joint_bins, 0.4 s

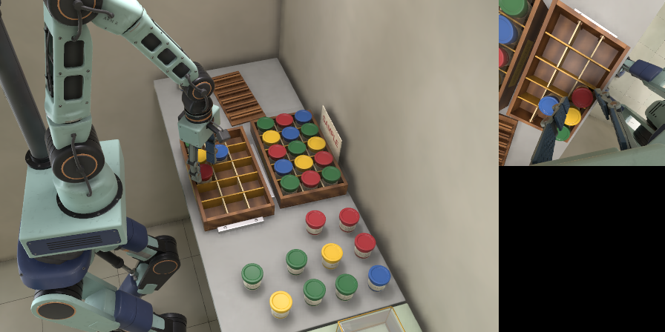R joints -13 7 6 142 0 31 57, 302 93 80, 0 1 -100, -62 -78 -1, 61. Torso joints 315. Base. Camera 255 -836 1130, 12 65 -75, 98 -18 0

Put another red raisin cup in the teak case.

148 137 116 100 130 148 94 113 128 128 128 128
